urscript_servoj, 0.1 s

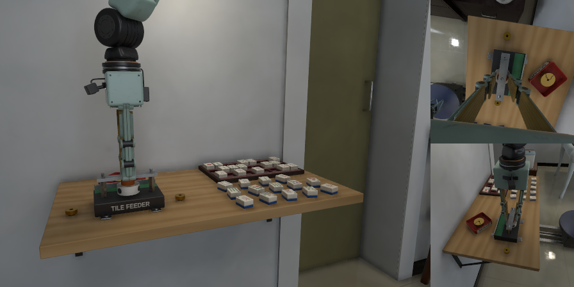R joints -42 61 82 0 37 132, 705 610 103, 0 0 -100, 100 0 0, 38. Torso joints 241. Camera -105 684 312, 92 -36 -18, -36 -93 0
servoj([-0.7357, 1.0598, 1.4282, -0.0029, 0.6538, 2.3085])
rq_move(200)
set_torso([0.241])

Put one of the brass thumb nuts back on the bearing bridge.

servoj([-0.7357, 1.0551, 1.4291, -0.0029, 0.6576, 2.3086])
